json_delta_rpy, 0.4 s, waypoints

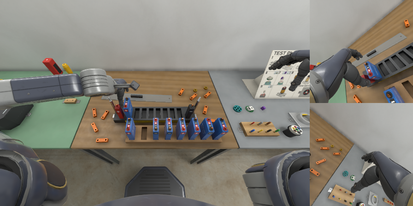R 450 -497 323, 0 -1 -100, 100 1 0, 96, tips 15 -12 123, 21 106 124, 4 106 125, -13 107 122, -28 104 102. L 453 148 194, 0 -1 -100, -100 0 0, 83, tips 15 2 125, 24 -95 126, 6 -95 126, -10 -41 63, -22 -40 57. Base. Head 0 54. Camera 106 -1 631, 58 0 -81, 0 -100 0

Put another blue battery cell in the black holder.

{"right": {"position": {"x": -0.1, "y": -0.1, "z": 0.4}, "thumb": {"thumb_x": -0.1, "thumb_y": 0.0, "thumb_z": 0.0}}, "left": {"position": {"x": -66.9, "y": -15.2, "z": 29.5}, "rotation": {"roll": 0.0, "pitch": 0.5, "yaw": -11.5}, "thumb": {"thumb_x": 0.1, "thumb_y": -0.1, "thumb_z": 0.0}, "index": {"index_x": -0.1, "index_y": -0.5, "index_z": 0.0}, "middle": {"middle_x": -0.1, "middle_y": -0.6, "middle_z": 0.0}, "ring": {"ring_x": 0.0, "ring_y": -0.3, "ring_z": 2.7}, "little": {"little_x": 0.3, "little_y": 0.3, "little_z": 1.4}}}
